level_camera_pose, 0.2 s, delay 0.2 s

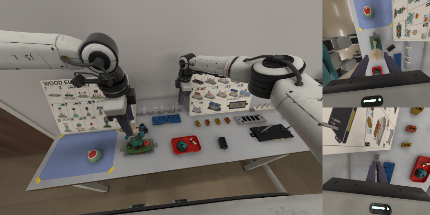R 121 481 481, 1 100 0, 12 0 -99, 7. L -118 346 224, 0 100 0, -13 0 99, 59. Base. Head -5 48. Camera 1316, 0 74 67, 100 0 0
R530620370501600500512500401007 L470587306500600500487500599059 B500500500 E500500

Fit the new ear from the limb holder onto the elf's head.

R529599369501600500512500401000 L453579302500600500487500599075
